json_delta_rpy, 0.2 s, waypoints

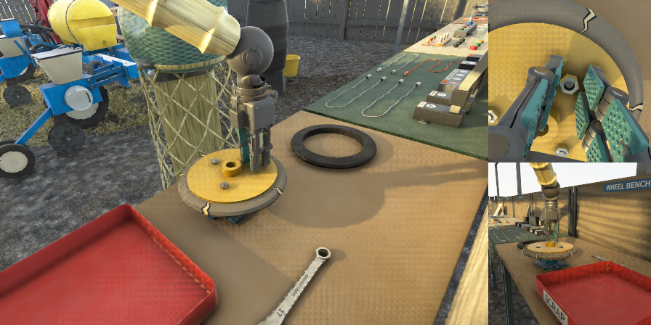R 707 -48 113, 0 0 -100, 98 18 0, 24. Base. Camera 1199 -282 462, -77 32 -55, 42 90 -7

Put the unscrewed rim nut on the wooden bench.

{"arm": {"position": {"x": -0.1, "y": 0.1, "z": 0.1}, "rotation": {"roll": 0.0, "pitch": 0.0, "yaw": 0.2}, "grip": 0.00}, "base": {"forward": -0.1, "left": 0.0, "turn_left": 0.0}}
